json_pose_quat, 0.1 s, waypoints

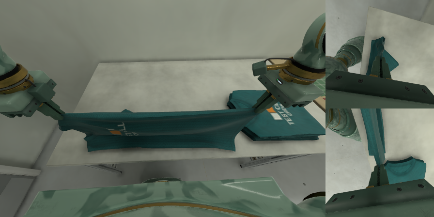R 329 -321 221, -4 0 -100, 100 0 -4, 4. L 337 308 219, -2 1 -100, 100 0 -2, 4. Base. Head -3 54. Camera 143 -4 503, 58 -3 -81, -5 -100 0
{"right": {"position": [0.329, -0.321, 0.221], "rotation": [0.014, -0.705, -0.708, 0.015], "gripper": 0.004}, "left": {"position": [0.337, 0.308, 0.219], "rotation": [0.010, -0.706, -0.708, 0.006], "gripper": 0.004}, "base": [0.000, 0.000, 0.000], "head": [-0.051, 0.951]}

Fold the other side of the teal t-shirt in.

{"right": {"position": [0.351, -0.322, 0.206], "rotation": [-0.003, -0.707, -0.708, 0.003], "gripper": 0.002}, "left": {"position": [0.360, 0.307, 0.205], "rotation": [-0.005, -0.706, -0.708, -0.005], "gripper": 0.002}, "head": [-0.055, 0.952]}
